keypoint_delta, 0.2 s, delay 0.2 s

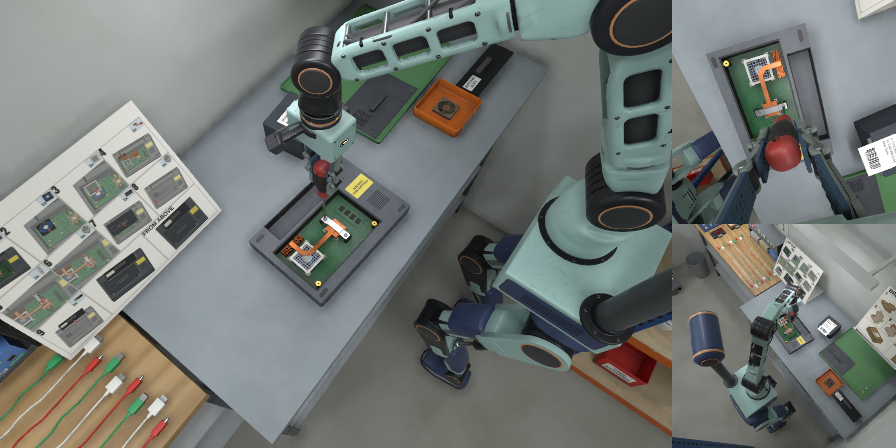R -21 693 443, 0 100 0, -75 0 67, 31. Base. Camera 884, 0 89 45, 100 0 0

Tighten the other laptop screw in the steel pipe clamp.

R499500500480500540517500463 B500500500
